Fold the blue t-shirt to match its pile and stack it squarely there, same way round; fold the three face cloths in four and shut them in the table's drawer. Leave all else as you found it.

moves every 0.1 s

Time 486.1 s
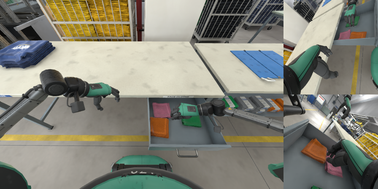C552 R550635308460591506409460513003t515538625i524556626m506556625r491540566l479539560e622553245 L460596312500600500423500436067t515494624i524412625m506412625r490460566l479461560e382571242 E500545

R521501502501503505500
R516500501
R511500501500501502500
hold
hold
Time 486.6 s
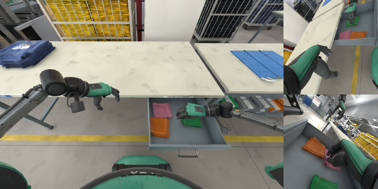C552 R557635309455589508412454516003t515538625i524556626m506556625r491540566l479539560e622553243 L460596312500600500423500436067t515494624i524412625m506412625r490460566l479461560e382571242 E500545

R500500500
hold
hold
R501497500500502499500
R503495499500505498500
R506492499499508496500
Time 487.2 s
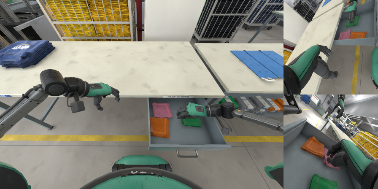C552 R558634309457590510412456520003t515538625i524556626m506556625r491540566l479539560e623552242 L460596312500600500423500436067t515494624i524412625m506412625r490460566l479461560e382571242 E500545

R507490498498510495500
R509487499498512494500
R509486498498514493500
R510485498498516493500
R510486498497516494500
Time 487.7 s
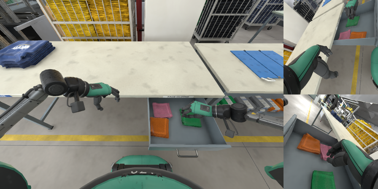C552 R563628308471595515415468542003t515538625i524556626m506556625r491540566l479539560e626541235 L460596312500600500423500436067t515494624i524412625m506412625r490460566l479461560e382571242 E500545

R510486498497516495500
R510487498497516496500
R510488497498517497500
R510489497498517498500
R509490496499517499500
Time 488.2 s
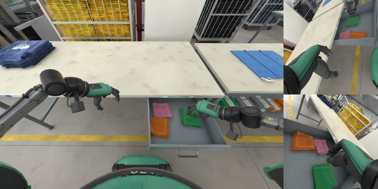C552 R569622307482597517430475567003t515538625i524556626m506556625r491540566l479539560e627530228 L460596312500600500423500436067t515494624i524412625m506412625r490460566l479461560e382571242 E500545

R509491497499517499500
R509492497500517500500
R508492497500517500500
R507492497501517501500
R507494496501517501500
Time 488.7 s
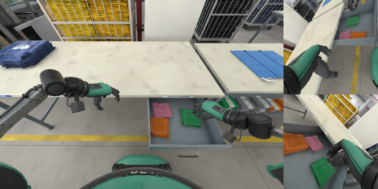C552 R573618306487597522454475585003t515538625i524556626m506556625r491540566l479539560e626524222 L460596312500600500423500436067t515494624i524412625m506412625r490460566l479461560e382571242 E500545

R507494497502517501500e499493492
R507494496501516500500e498492496
R506494495502516501500
R506495495502517501500
R506495494503517501500
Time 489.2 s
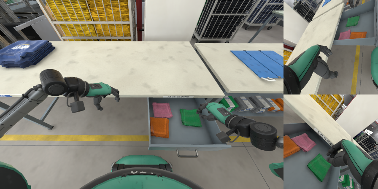C552 R576615304494596528481471594003t515538625i524556626m506556625r491540566l479539560e625521218 L460595312500600500423500436067t515494624i524412625m506412625r490460566l479461560e382571242 E500545

R507496492504516500500
R509497487507514500500
R509499481511510500500
R506501476515506501500
R504502473517503501500
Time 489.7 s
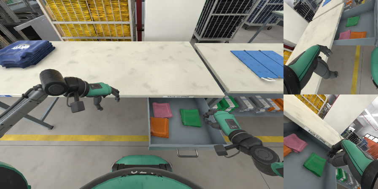C552 R580614296500589546499454589003t515538625i524556626m506556625r491540566l479539560e625521214 L460595312500600500423500436067t515494624i524412625m506412625r490460566l479461560e382571242 E500545

R503503472517501500500
R502504472517500500500
R502505471517500500500
R502506470517500500500
R501507467517500500500
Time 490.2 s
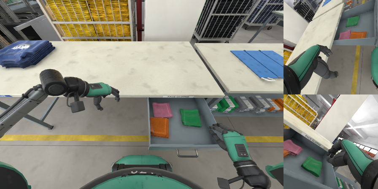C552 R581614282500571570500430571003t515538625i524556626m506556625r491540566l479539560e626527218 L460595312500600500423500436067t515494624i524412625m506412625r490460566l479461560e382571242 E500545

R501508466517500500500
R501511464515500500500
R500515463513500499500
R500520463511500499500e494544513
R500525467510501500500e490547506
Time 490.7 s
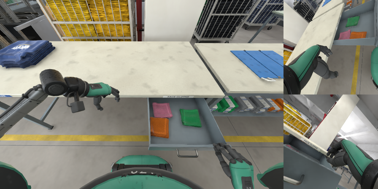C552 R581620264500552585500415552003t515538625i524556626m506556625r491540566l479539560e626546227 L460596312500600500423500436067t515494624i524412625m506412625r490460566l479461560e382571242 E500545

R500533477509501500500e486549500
R499538489510501499500e483549494
R499542497509501499500e480545487
R499541500507501499500e479540483
R499535504e481530486
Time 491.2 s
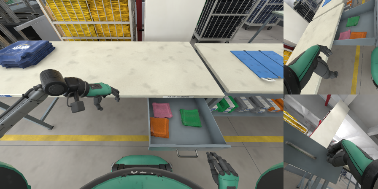C552 R581639260500537593500407537003t515538625i524556626m506556625r491540566l479539560e616570223 L460596312500600500423500436067t515494624i524412625m506412625r490460566l479461560e382571242 E500545

R499529506501500500500e485522490
R499519510e490513494
R499511510e495507497
R500504508e499502499
R500501503
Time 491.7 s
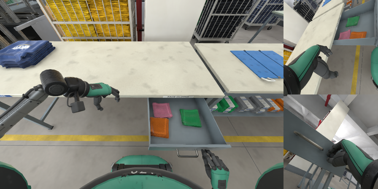C552 R581647264500537593501407537003t515538625i524555626m506556625r491540566l479539560e612576220 L460596312500600500423500436067t515494624i524412625m506412625r490460566l479461560e382571242 E500545

hold
hold
R500500502
R500500504
R500500507e500499497
R500500511e500499496
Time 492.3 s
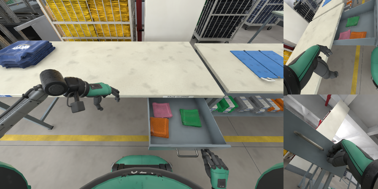C552 R580647265500537593500407537001t515538625i523552625m506555625r491540566l479539560e612576220 L460596312500600500423500436067t515494624i524412625m506412625r490460566l479461560e382571243 E500545

R501500516i501504501
R501501520
R501501523i502507502m501503502
R501502524i502508503
R501502523i502509503m501504503
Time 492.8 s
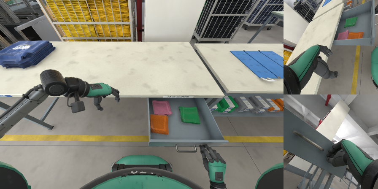C552 R581647271500537593500407537000t515538625i523551624m506553624r491540566l479539560e612576221 L460596312500600500423500436067t515494624i524412625m506412625r490460566l479461560e382571243 E500545

R501501522500501500500i502510503m501505503
R500501522i502511503
R500500523i502511503m501505503
R500500523i502512503
R501500523i502512504m500506503
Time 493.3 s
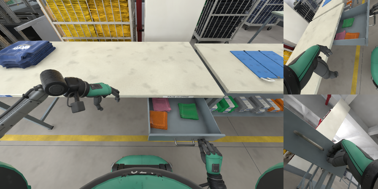C552 R581647278501538593500407538000t515538625i523553624m507554624r491540566l479539560e612576223 L460596312500600500423500436067t515494624i524412625m506412625r490460566l479461560e382571243 E500545

R501500523i503513504
R501500523m500507503
R501499522i503514504m500507503
R500499522
R500499523i503514504
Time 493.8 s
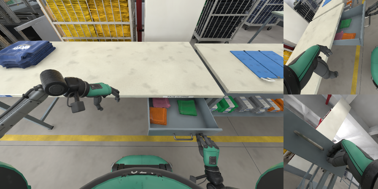C552 R581647285501538593500407538001t515538625i523553624m506555625r491540566l479539560e612576225 L460596312500600500423500436067t515494624i524412625m506412625r490460566l479461560e382571243 E500545

R500499523i503515504m501507503
R500499523i504515504
R500498523i504515504
R500498523i504516504
R500498522
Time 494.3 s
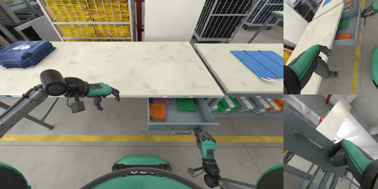C552 R581647293501538593500407538002t515538625i523554625m507555625r491540566l479539560e612576227 L460596312500600500423500436067t515494624i524412625m506412625r490460566l479461560e382571243 E500545

R500498522
R500498523i504517504
R500498523
R500498523i504518504m500507503
R499498522
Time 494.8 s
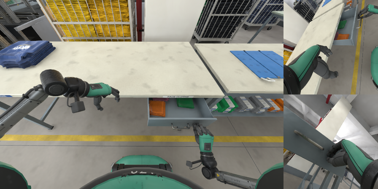C552 R581647300501538593500407538002t515538625i523554625m506556625r491540566l479539560e611577229 L460596312500600500423500436067t515494624i524412625m506412625r490460566l479461560e382571243 E500545

R499497522i504518504
R499497522m500506503
R500497523i504519504
R500497523
R500497523
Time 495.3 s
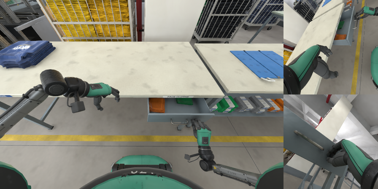C552 R581647307501538592500408538002t515538625i523554625m506556626r491540566l479539560e611578231 L460596312500600500423500436067t515494624i524412625m506412625r490460566l479461560e382571243 E500545

R500497523
R500497523i505519504m501506502
R500497522
R499497522i505520504
R499497523m500505502
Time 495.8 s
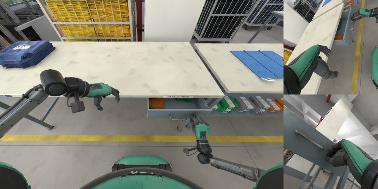C552 R581648315501538592500408538003t515538625i524555625m507557626r491540566l479539560e609579234 L460596312500600500423500436067t515494624i524412625m506412625r490460566l479461560e382571243 E500545

R499496523
R499496523m500504502
R499497522
R499497522m501503501
R499497522
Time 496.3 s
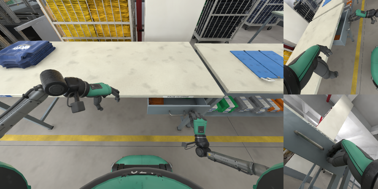C552 R581648322501538593500407538003t515538625i524555625m507557626r491540566l479539560e608581236 L460596312500600500423500436067t515494624i524412625m506412625r490460566l479461560e382571243 E500545

R499496522i504520504
R499496523i504520503m500502501
R499497523i504521503
R499497522
R499497521m500502501
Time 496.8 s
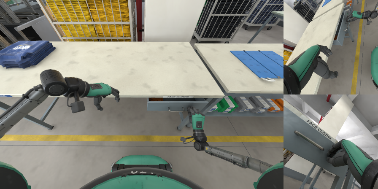C552 R581648329501538593500407538003t515538625i523556625m506557626r491540566l479539560e606582239 L460596312500600500423500436067t515494624i524412625m506412625r490460566l479461560e382571243 E500545

R499497519i505520504
R499497516
R499497514500500500500m500501501
hold
hold
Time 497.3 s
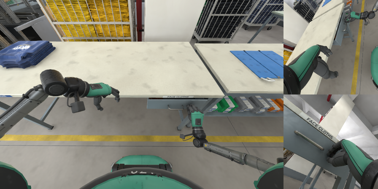C552 R581648333501538592500408538003t515538625i524556625m506557626r491540566l479539560e605583241 L460596312500600500423500436067t515494624i524412625m506412625r490460566l479461560e382571243 E500545

Ri505520504
Rm500501500
R499497508
R499497510
R499497512m500499500
R499497513
R499497512
R499497512
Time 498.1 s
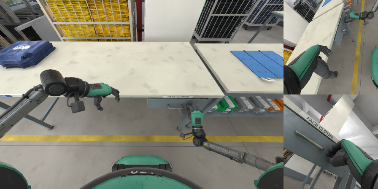C552 R581648334501538592500408538003t515538625i524555625m506556626r491540566l479539560e605583242 L460596312500600500423500436067t515494624i524412625m506412625r490460566l479461560e382571243 E500545

R499497512
R499497513i505521504
R499497513
R499497512
R499497512
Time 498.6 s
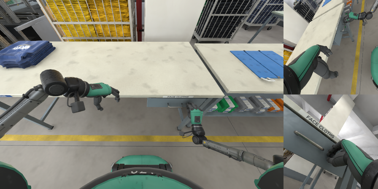C552 R581648337501538592500408538003t515538625i524555625m506556626r491540566l479539560e604583243 L460596312500600500423500436067t515494624i524412625m506412625r490460566l479461560e382571243 E500545

R499497512
R499497513
R498497513i505522504
R498497513
R499497512
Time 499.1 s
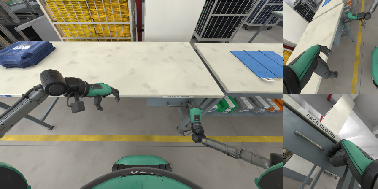C552 R581647339501538592500408538002t515538625i524555625m506556626r491540566l479539560e603584244 L460596312500600500423500436067t515494624i524412625m506412625r490460566l479461560e382571243 E500545

R499497512
R499497512
R498497512
R498497513
R498497513
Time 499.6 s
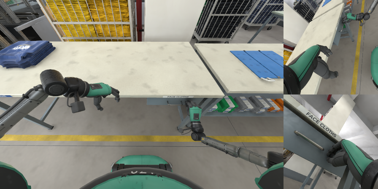C552 R581648342501538592500408538003t515538625i524555625m506556626r491540566l479539560e602584245 L460596312500600500423500436067t515494624i524412625m506412625r490460566l479461560e382571243 E500545

R498497513e497500509
R499498514
R499498515i506524504
R500501502500500500500m500501500
R499500501i506526505
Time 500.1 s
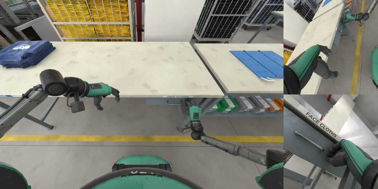C552 R582647342501538592500408538002t515538625i524556625m506555625r491540566l479539560e602584247 L460595312500600500423500436067t515494624i524412625m506412625r490460566l479461560e382571243 E500545

L500501502
hold
Ri505520502
Ri505519502
R498496506t500499500i504520501m500501500
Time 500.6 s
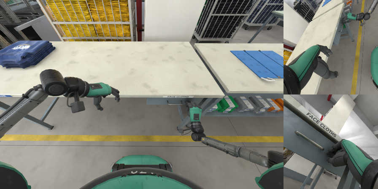C552 R581648341501538592499408538004t515538625i524558627m506556625r491540566l479539560e603584246 L460595312500600500423500436067t515494624i524412625m506412625r490460566l479461560e382571243 E500545

R498496503t500493500i504528500m500507500
R499496498t500488500i504532498m500512500
R500496491t500483500i501533497m500516500
R500495486500501501500t500482500i499529495m500518500
R499495479t500481500i498522494m500518500
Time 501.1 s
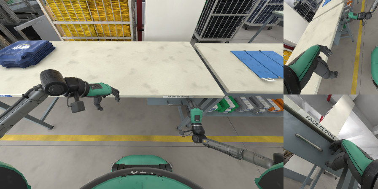C552 R581646337501538592500408538046t515521625i526593624m506573625r491540566l479539560e605582243 L460596312500600500423500436067t515494624i524412625m506412625r490460566l479461560e382571242 E500545

R500495474499500501500t500484500i498501500m500515500
R501494473498500500500i499491503
R501492474497500500500i499487504
R500490474497500500500
R500488475496500500500m500501500
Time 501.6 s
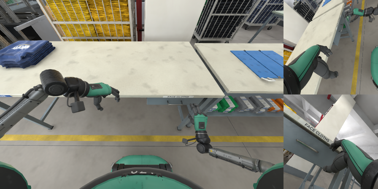C552 R581643323501542591501409542068t515506625i524589625m506588625r491540566l479539560e612576236 L460596312500600500423500436067t515494624i524412625m506412625r490460566l479461560e382571242 E500545

R501486476495500500500
R502485478495500500500
R502485481495499500500
R502486484495499500500
R501489488496500500500
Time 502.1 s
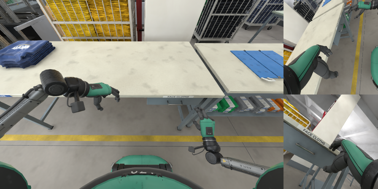C552 R582636312501550586501414550068t515505625i524588626m506588625r491540566l479539560e620564231 L460596312500600500423500436067t515494624i524412625m506412625r490460566l479461560e382571242 E500545

R501492491
R500496495499500500500
hold
hold
hold
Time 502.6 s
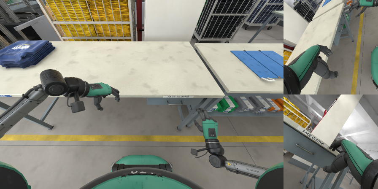C552 R582634310501553585501415553068t515505625i524588626m506588625r491540566l479539560e621561230 L460596312500600500423500436067t515494624i524412625m506412625r490460566l479461560e382571242 E500545

hold
hold
hold
hold
R500499500
